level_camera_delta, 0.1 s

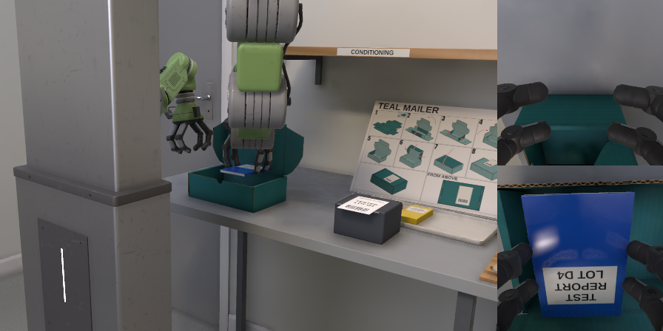R 2 309 1361, 1 100 -2, -79 1 61, 80, tips 19 -48 146, 18 48 146, -18 48 146, -18 -48 146. L -163 304 1508, 14 98 -11, 63 0 78, 49, tips 18 33 131, 18 -33 131, -18 -32 131, -18 32 132. Base. Camera 1211, 0 22 98, 100 -2 0

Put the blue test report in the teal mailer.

R480522524501500501485t500511499i500482499m500482499r500520499 L500500500500500500499i500500500m500500500r500499500 B500500500
